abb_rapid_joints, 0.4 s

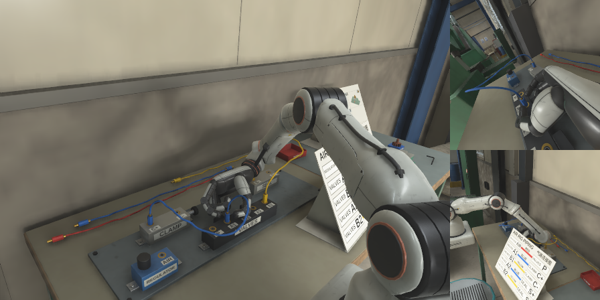R joints 32 70 63 2 124 -119, 538 -98 62, -67 56 -50, 64 77 1, 17, tips 24 40 154, 24 93 156, 9 63 97, -14 60 85, -31 57 77. Torso joints 578. Base. Camera 3 441 627, 66 -63 -42, -67 -74 5
MoveAbsJ [31.5,70.3,63.4,1.9,123.9,-119.1], vmax, fine, tool0;
g_MoveTo 17.4;
Set_thumb [24.1,39.5,154.4];
Set_index [24.2,93.4,156.4];
Set_middle [9.3,63.1,97.0];
Set_ring [-14.0,59.9,85.3];
Set_little [-31.3,57.4,77.0];
Set_torso [578.4];
Set_base [0.0,0.0,0.0];

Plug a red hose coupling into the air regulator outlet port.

MoveAbsJ [32.1,72.8,53.2,-3.4,133.4,-119.9], vmax, fine, tool0;
g_MoveTo 16.8;
Set_thumb [24.5,39.7,154.4];
Set_index [23.9,94.0,156.3];
Set_middle [8.8,62.1,104.6];
Set_ring [-13.9,57.5,92.9];
Set_little [-30.8,56.6,83.1];
Set_base [0.0,-0.1,0.0];
